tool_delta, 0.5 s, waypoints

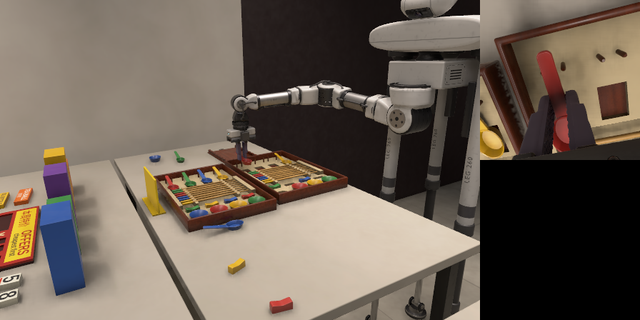R -9 424 1409, 0 100 0, 89 0 45, 14. Base. Camera 492, -1 30 95, 100 4 0

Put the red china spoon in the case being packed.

R502499515500500501494 B500500500
